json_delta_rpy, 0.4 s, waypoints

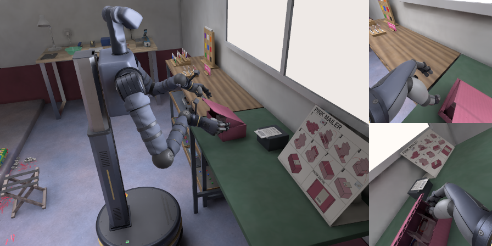R 530 -128 875, 92 25 -31, 24 -97 -7, 0, tips 14 41 125, 24 54 126, 6 55 125, -10 43 56, -22 42 51. L 515 155 910, 51 -33 -79, -52 -85 2, 61, tips 15 -9 124, 23 -85 125, 6 -85 125, -10 -40 66, -22 -39 60. Base. Camera 55 -1359 1601, 18 86 -47, 97 -23 -6

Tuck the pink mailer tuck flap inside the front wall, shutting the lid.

{"right": {"position": {"x": -0.2, "y": 0.4, "z": -5.3}, "rotation": {"roll": -0.2, "pitch": 0.7, "yaw": 0.2}, "thumb": {"thumb_x": 4.0, "thumb_y": 14.0, "thumb_z": -5.0}, "index": {"index_x": -2.8, "index_y": -10.7, "index_z": -3.9}, "middle": {"middle_x": -0.4, "middle_y": -5.8, "middle_z": -2.6}, "ring": {"ring_x": -0.1, "ring_y": 0.2, "ring_z": 0.0}, "little": {"little_x": 0.7, "little_y": -0.8, "little_z": 0.3}}, "left": {"position": {"x": 28.0, "y": -2.3, "z": 9.9}, "rotation": {"roll": 11.2, "pitch": 13.3, "yaw": -3.0}, "thumb": {"thumb_x": 0.1, "thumb_y": -0.1, "thumb_z": 0.0}, "index": {"index_x": 0.0, "index_y": -0.3, "index_z": 0.0}, "ring": {"ring_x": -0.1, "ring_y": -0.8, "ring_z": -0.2}, "little": {"little_x": -0.1, "little_y": -0.3, "little_z": -0.6}}}
